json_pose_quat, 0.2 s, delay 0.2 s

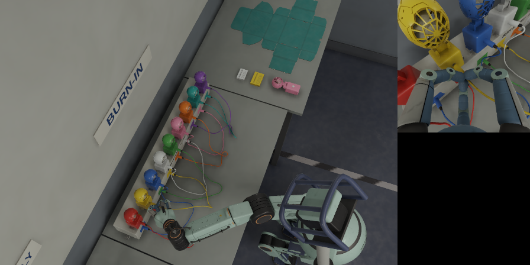R 683 295 123, 72 -47 -51, -69 -45 -57, 1, tips 0 -6 130, 9 4 133, -9 4 134. Base. Camera 211 709 1868, 22 -42 -88, -92 -39 -4
{"arm": {"position": [0.683, 0.295, 0.123], "rotation": [0.034, -0.691, 0.525, -0.495], "gripper": 0.001, "thumb": [0.000, -0.006, 0.130], "index": [0.009, 0.004, 0.133], "middle": [-0.009, 0.004, 0.134]}, "base": [0.000, 0.000, 0.000]}

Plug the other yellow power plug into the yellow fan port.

{"arm": {"position": [0.694, 0.295, 0.124], "rotation": [0.034, -0.691, 0.525, -0.496], "gripper": 0.000, "thumb": [0.000, 0.000, 0.126], "index": [-0.005, -0.003, 0.121], "middle": [0.007, -0.003, 0.121]}}
